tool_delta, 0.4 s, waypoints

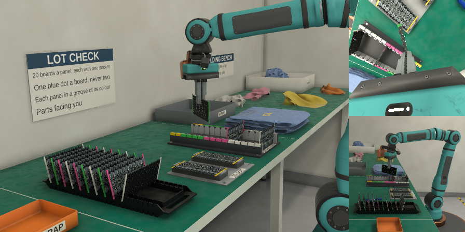R 82 217 1298, -1 100 3, -95 0 -32, 4. Camera 407, -1 20 98, 100 3 0

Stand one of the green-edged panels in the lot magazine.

R417437503502502566496
